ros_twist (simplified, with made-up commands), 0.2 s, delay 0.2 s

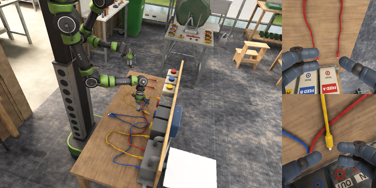R 499 -64 876, 32 13 -94, 31 92 23, 23, tips 0 -19 127, 12 20 130, -12 20 129. L 301 301 992, 35 12 -93, 9 98 16, 30, tips 0 24 129, 12 -23 130, -12 -23 131. Base. Camera 650 -1029 1895, -14 73 -67, 96 26 8

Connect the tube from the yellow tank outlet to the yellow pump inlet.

right_twist: {linear: {x: 0.010, y: 0.011, z: -0.076}, angular: {x: 0.00, y: 0.00, z: 0.00}}
right_gripper: {position: 0.021}
right_thumb: {thumb_x: 0.000, thumb_y: -0.009, thumb_z: 0.008}
right_index: {index_x: 0.000, index_y: 0.005, index_z: 0.008}
right_middle: {middle_x: 0.000, middle_y: 0.005, middle_z: 0.008}
left_twist: {linear: {x: 0.002, y: 0.001, z: -0.001}, angular: {x: 0.00, y: 0.00, z: 0.00}}
left_gripper: {position: 0.030}
left_thumb: {thumb_x: 0.000, thumb_y: 0.000, thumb_z: 0.000}
left_index: {index_x: 0.000, index_y: 0.000, index_z: 0.000}
left_middle: {middle_x: 0.000, middle_y: 0.000, middle_z: 0.000}
cmd_vel: {linear: {x: 0.000, y: 0.000}, angular: {z: 0.00}}
